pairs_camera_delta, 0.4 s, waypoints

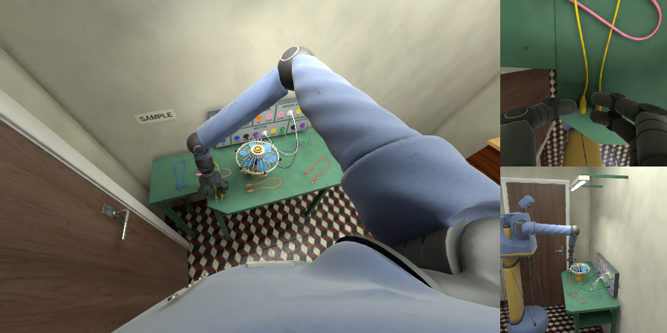R -194 144 923, 1 64 77, 96 -21 16, 21, tips 0 -23 158, 15 21 160, -15 21 160. Base. Head -12 53. Camera 854, 0 -60 -80

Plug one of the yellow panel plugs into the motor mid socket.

position x=-2 y=+9 z=+10 rotation rx=+1.7 ry=+3.2 rz=-3.2 grip=+1 thumb thumb_x=+0 thumb_y=+0 thumb_z=+0 index index_x=+0 index_y=+1 index_z=+0 middle middle_x=+0 middle_y=+1 middle_z=+0 | base forward=+0 left=+0 turn_left=+0.0
